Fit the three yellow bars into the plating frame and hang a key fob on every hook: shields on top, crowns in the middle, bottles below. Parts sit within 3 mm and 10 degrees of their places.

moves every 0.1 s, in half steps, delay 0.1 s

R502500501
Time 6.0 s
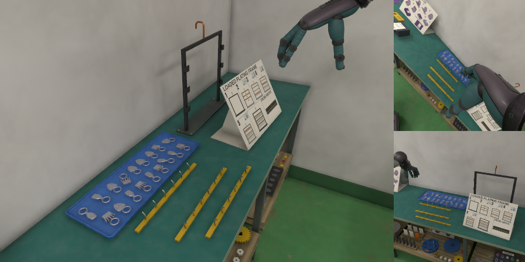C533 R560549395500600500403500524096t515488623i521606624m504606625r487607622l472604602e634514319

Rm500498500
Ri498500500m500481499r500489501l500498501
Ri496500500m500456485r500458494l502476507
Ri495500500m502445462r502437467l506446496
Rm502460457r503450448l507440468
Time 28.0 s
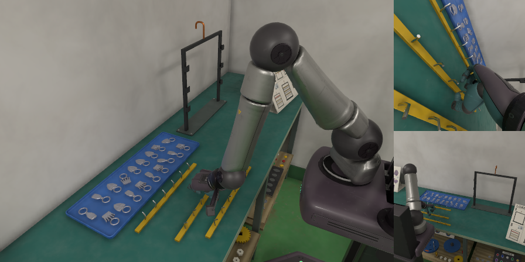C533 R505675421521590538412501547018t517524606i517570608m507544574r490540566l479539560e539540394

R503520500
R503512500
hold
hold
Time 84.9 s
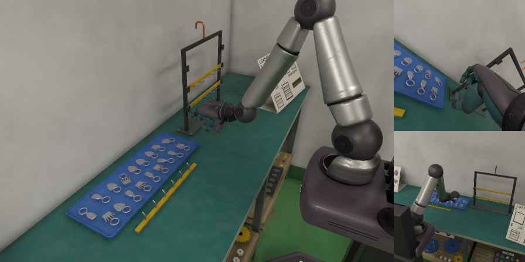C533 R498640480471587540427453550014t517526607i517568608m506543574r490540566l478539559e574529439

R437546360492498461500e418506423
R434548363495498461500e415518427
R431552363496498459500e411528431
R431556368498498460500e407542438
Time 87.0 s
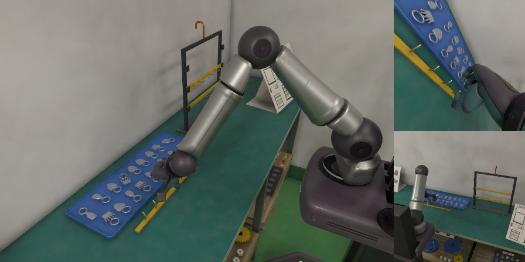C533 R473666427521590537413500549014t518526607i517568608m506543574r490540566l478539559e536546414

hold
hold
R502516501
R502534501
R502548501
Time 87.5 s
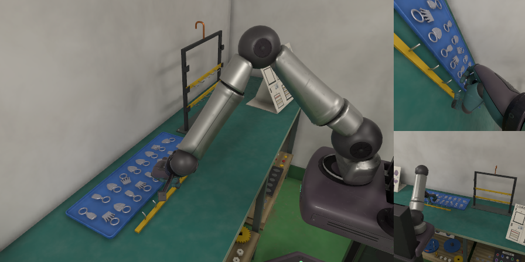C533 R473666427521591537413500549014t518526607i517568608m506543574r490540566l478539559e536546414

R502552501
R503546502
R504540501
R504530501
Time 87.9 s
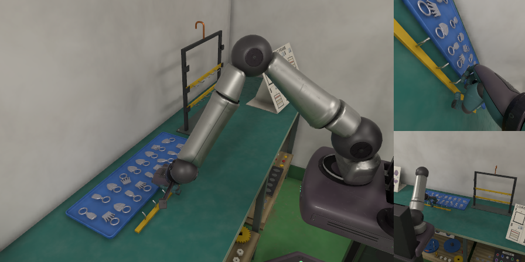C533 R473675427521590537413500549014t518526607i517568608m506543574r490540566l478539559e531552414

R503522500t500505500i501495500
R502514501
Ri500495500
R503506500i500495500
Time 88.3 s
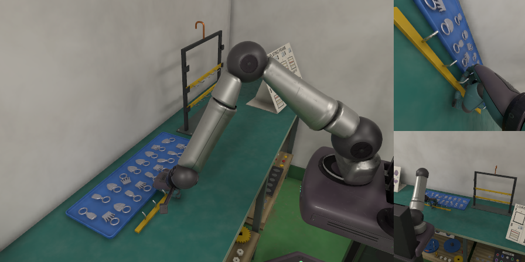C533 R473679428521590537413500549009t518530607i518565608m506543574r490540566l478539559e529555414

Rt500497499
Ri501495500
Ri501495500
Rt500499500i501495500
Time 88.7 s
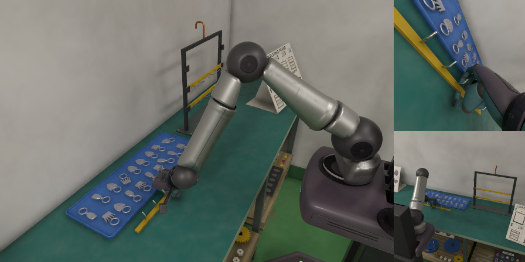C533 R472679428520591537413499549010t517528606i518563608m506543574r490540566l478539559e529555414

Ri501495500
Rt500503499i500497498l501500500
Rt501510497i502491496m500500498r500500498l501500498
Rt502516494i503486492m500500497r500500497
R504502498t502515494i503487493m500500497r500500497l501500497
Rt501516493i501486493m500500497r500500497
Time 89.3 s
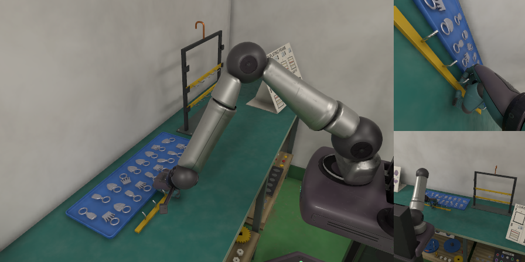C533 R473679428520590537413499549005t518531605i520558606m506543572r490540564l479539558e529555414

Ri501485493m501500497r500500497l501501497
Ri503485492m500500497r500500497
Rt503515491i503484491m500500497r500500497l500500498
Rm500500497r500501497l500500498
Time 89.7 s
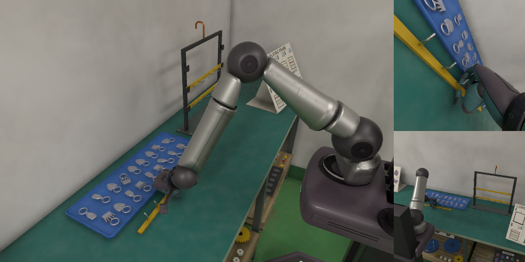C533 R473679428520591537413499549004t516532606i519559607m506543569r490540561l479540555e529555414

hold
Rm500500497r500501498l500501498
R504500498
R504492498
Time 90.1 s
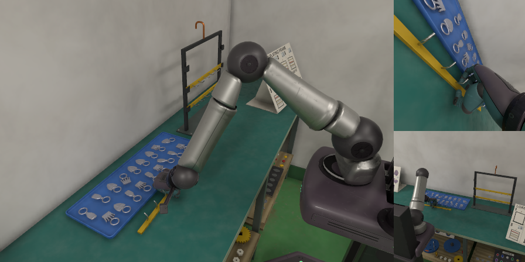C533 R473679428520591537413499549004t517532606i519559607m506543565r490541558l479540552e529555414

R504480498m500501499r499501499l500501499
R503464500
R502442501
R502424501t502513492i502485490m500501499r500501499
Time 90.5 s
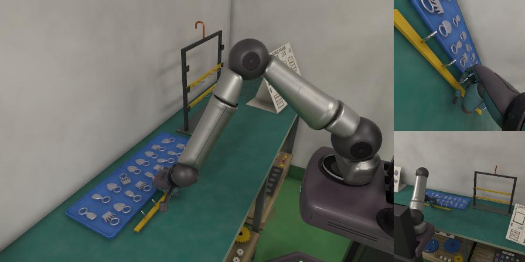C533 R473676427520591537413500549004t518533607i520559608m506544563r490542556l478541551e531553414

R502406501t502514492
R503394502t502515491i503484490
R512396520507500511500i503484490
R525404542513498523500
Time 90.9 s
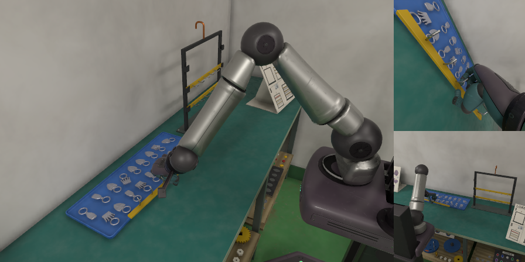C533 R473661428520591537413499549004t519532607i518559608m506545562r490543556l478542551e538544415

R539418571518498532500
R548426588520498536500
R554434600520498536500
R556440604521498534500
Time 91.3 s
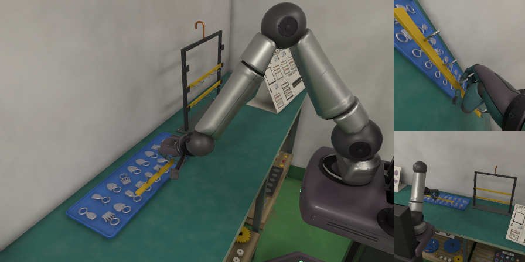C533 R478647439504588547414480547004t519532607i519559608m506545562r490543556l478542551e548534414

R558444608520498533500
R558446608520498533500
R558446608518498532500
R556446607517498531500
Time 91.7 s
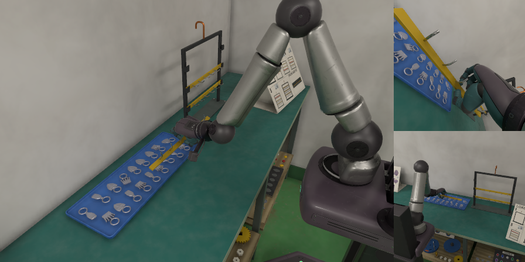C533 R486638457488582556420458543004t519532607i519559608m506545562r490543556l478542551e557528417

R556446607517498531500
R555446608517498531500
R555446608515498529500e536498548
R554446610516498528500e535502550
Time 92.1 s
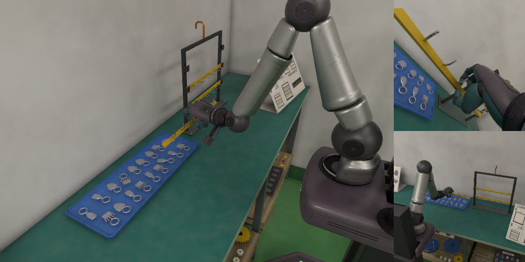C533 R493630473475574563427443538004t519532607i519559608m506545562r490543556l478542551e563526422

R554446610516498528500
R554446610516498528500
R552444609515498529500t500515491
R552444609514498528500
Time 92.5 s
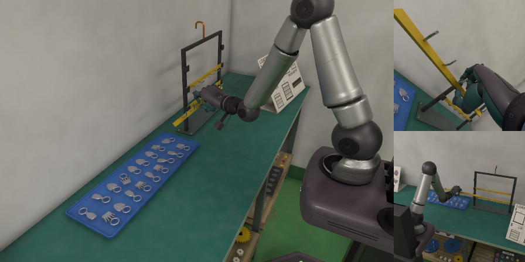C533 R502620494462562569438428531004t519532607i519559608m506545562r490543556l478542551e569527430

R549442609514498528500
R549442609515498527500
R549442609516498528500
R548442608516498528500
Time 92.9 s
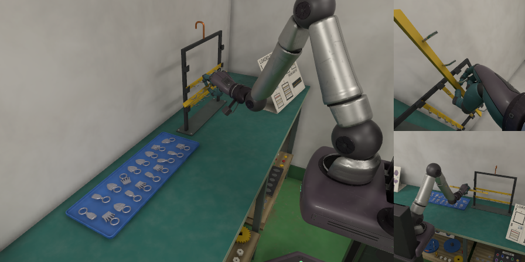C533 R510610512453550573450417524004t519532607i519559608m506545562r490543556l478542551e573528437

R547442610515498527500
R545440608515498527500
R544440610514498528500
R542440609515498529500
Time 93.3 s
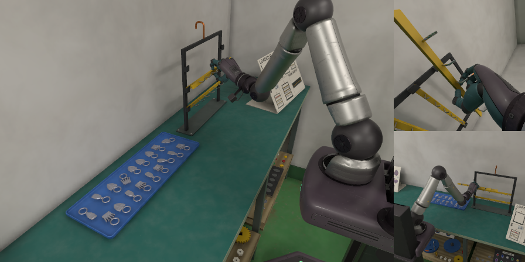C533 R516600530445535576463408516004t519532607i519559608m506545562r490543556l478542551e576532446

R539442609515498529500
R535442608516498528500
R527448599515500527500
R520456589512500524500
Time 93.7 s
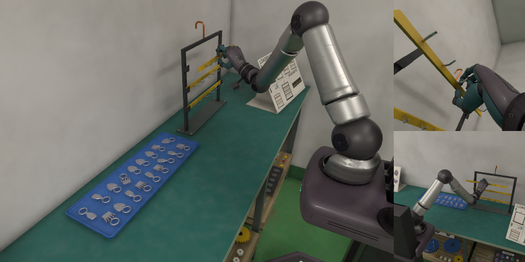C533 R522591549440520577478403508004t519532607i519559608m506545562r490543556l478542551e579539455

R507472569508500519500
R500486548506500512500
R496496528
hold
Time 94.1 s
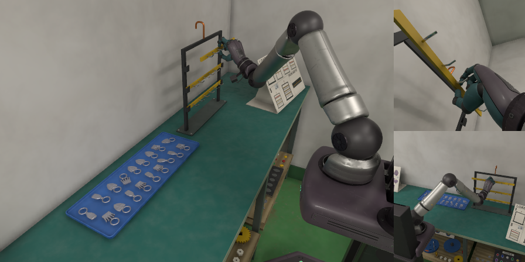C533 R523586561438510578488401503004t519532607i519559608m506545562r490543556l478542551e579546462

R499498502502500501500
hold
hold
hold
hold
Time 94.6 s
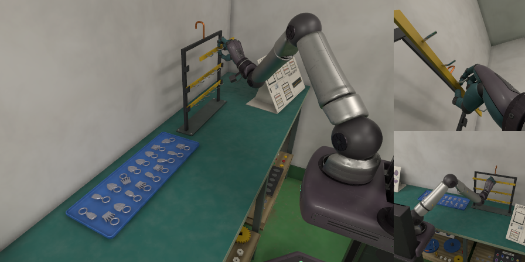C533 R523586562438509578489401502004t519532607i519559608m506545562r490543556l478542551e579547463

hold
hold
R501496493
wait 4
R488498506
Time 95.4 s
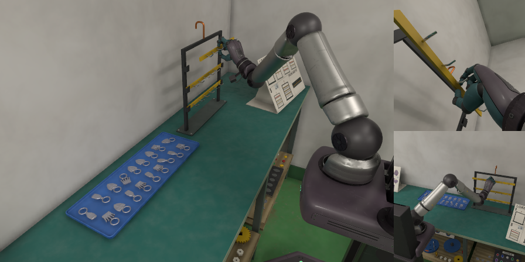C533 R523586561438509578489401502004t519532607i519559608m506545562r490543556l478542551e579547463

R473498515498502499500
R462500523500502497500
R458498525
R458500525500502497500
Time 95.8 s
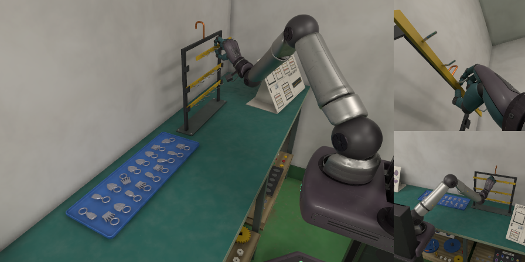C533 R519586564439510578488401503004t519532607i519559608m506545562r490543556l478542551e578549464

R459498524
R463504522502502504500
R465510519507502511500
R472520514512502514500
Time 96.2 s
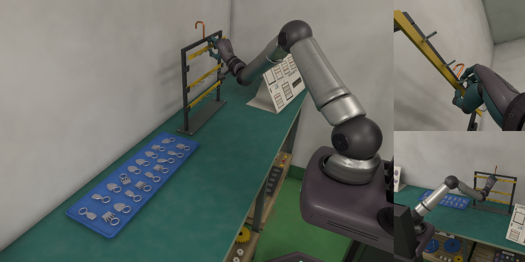C533 R512587568439509579488401502004t519532607i519559608m506545562r490543556l478542551e574553466

R481528508513500515500
R492532501t499515491i503484489
R498534499505500506500
R498530499
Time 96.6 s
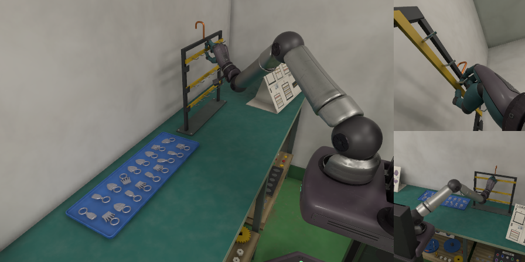C533 R509591570439500579495400497004t518532607i518559608m506545562r490543556l478542551e572562470

R500524497502500501500
R498516493
R497510490
R495504486
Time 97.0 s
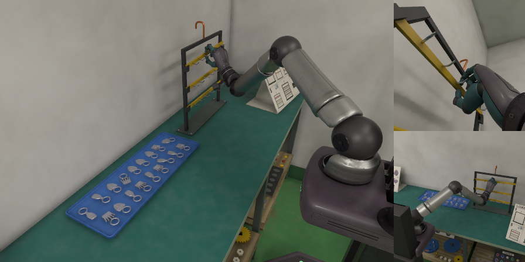C533 R509595570439499579496400496004t517532607i518559608m506545562r490543556l478542551e571566472

R495500486
R497502490499500502500
R501508496496500502500
R502510497
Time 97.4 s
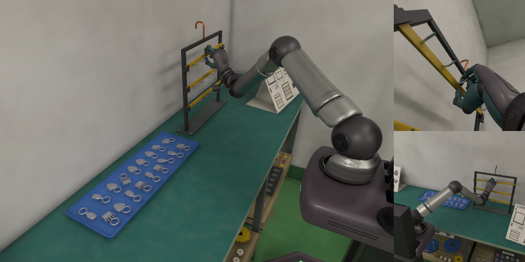C533 R508596569439499579496400496004t517532607i518559608m506545562r490543556l478542551e570566472

R504510498
hold
hold
hold
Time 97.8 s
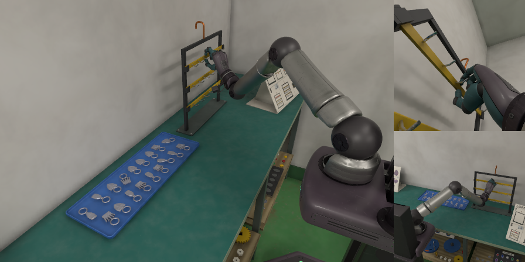C533 R508598569439500579497400498004t517532607i518559608m506545562r490543556l478542551e570567472

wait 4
Rt500508496i502491495
R504498498t500499500i500499500
Rt500498500i500502500
Rt500495500i499504500
R501496498t500493500i499509499m500499503r500499502l500499501
Rt500496500m500498507r500497503l500498505
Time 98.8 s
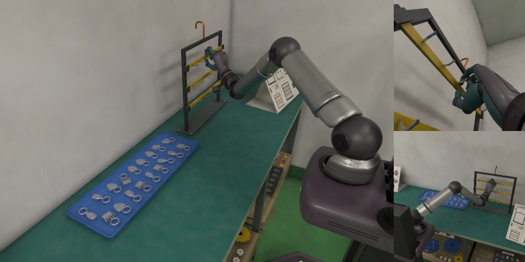C533 R509598569439500579497400498007t517531607i518560608m506545562r490543556l478542551e571566472

Ri500504500m500498507r500498506l501498505
Rm500500506r500499504l501498504
Rm500501505r500500503l501500504
R502498497m500501504r500500502
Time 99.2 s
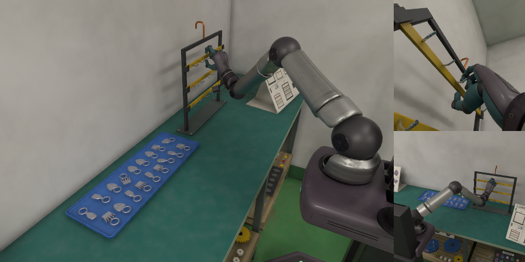C533 R509598569439500579497400498015t517526607i517568608m506543570r490540561l479539556e571566472

R509498492r500500502l500500503
R517498488r500500502
R526498482r500500502l500500501
R532496479t499494501i499506500r500500502e520480498
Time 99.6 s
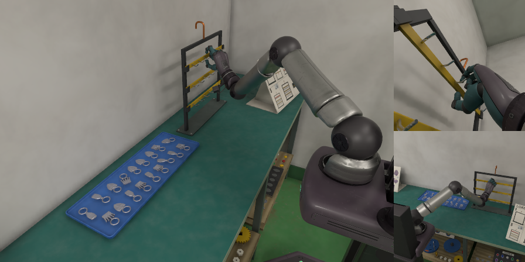C533 R510598568439500579497400498015t517526607i518568608m506544574r490540564l479539559e571566472

R530492470495494496500t499492501i499508500
R525488458489488491500t499493500
R514486433479476481500t499497499
R504492404470464470500
